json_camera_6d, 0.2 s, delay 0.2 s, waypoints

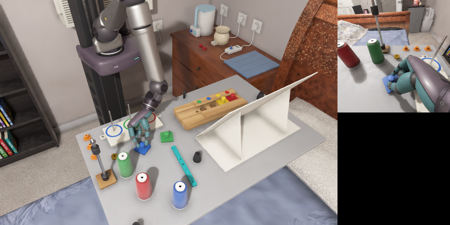R -108 121 934, 19 98 8, -96 20 -20, 8, tips 15 29 125, 15 61 126, 7 43 74, -10 40 66, -22 39 59. Base. Camera 754, -1 -73 -68
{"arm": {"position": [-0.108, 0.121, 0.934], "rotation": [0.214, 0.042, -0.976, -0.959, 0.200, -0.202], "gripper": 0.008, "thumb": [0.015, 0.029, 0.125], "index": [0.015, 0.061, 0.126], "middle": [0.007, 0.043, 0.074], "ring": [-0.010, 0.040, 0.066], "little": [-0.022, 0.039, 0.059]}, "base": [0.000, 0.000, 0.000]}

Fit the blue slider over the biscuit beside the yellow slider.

{"arm": {"position": [-0.107, 0.117, 0.932], "rotation": [0.221, 0.044, -0.974, -0.956, 0.207, -0.208], "gripper": 0.000, "thumb": [0.016, 0.041, 0.121], "index": [0.017, 0.049, 0.121], "middle": [0.007, 0.043, 0.072], "ring": [-0.010, 0.040, 0.063], "little": [-0.021, 0.039, 0.057]}, "base": [0.000, 0.000, 0.000]}
